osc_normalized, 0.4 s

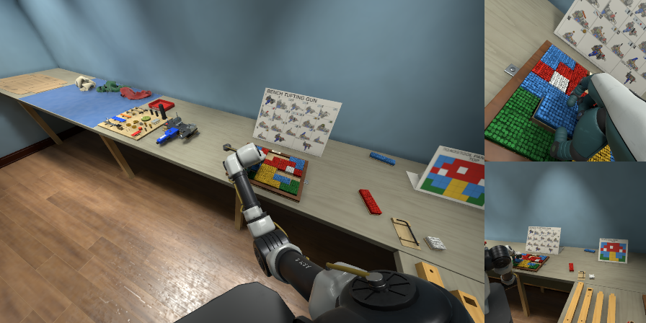R 596 -346 44, 12 -5 -99, 65 -75 12, 21, tips 17 21 107, 17 70 108, 6 45 63, -10 42 56, -22 42 51. Base. Head -26 38. Camera 124 -41 600, 64 -34 -69, -43 -90 5

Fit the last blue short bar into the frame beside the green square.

[-0.001, -0.002, -0.032, 0.055, 0.145, 0.001, 0.88, 0.000, 0.000, 0.000, 0.000, 0.000, 0.000, 0.000, 0.000, 0.000, 0.000, 0.000, 0.000, 0.000, 0.000, 0.000, 0.000, 0.000, 0.000, 0.000, 0.000]
